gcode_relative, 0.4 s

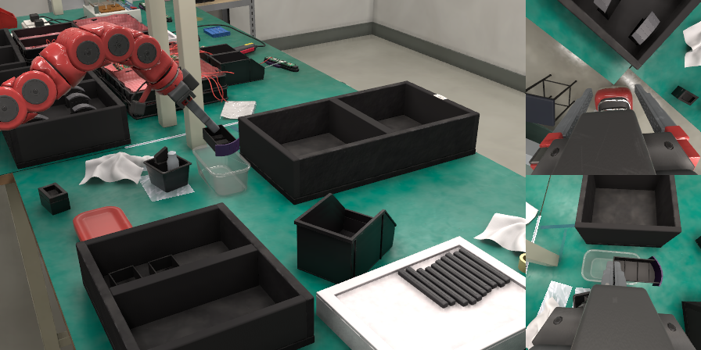R 689 -585 140, 44 -40 -80, -72 -69 -5, 1. L 618 -44 162, 0 0 -100, 0 -100 0, 80. Camera -480 -1108 675, 84 30 -46, 32 -95 -3

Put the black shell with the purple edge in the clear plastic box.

T1 G91 G1 X15.1 Y5.0 Z-30.8 A0.0 B0.0 C0.0 S0.2
T2 G91 G1 X-0.1 Y0.0 Z0.0
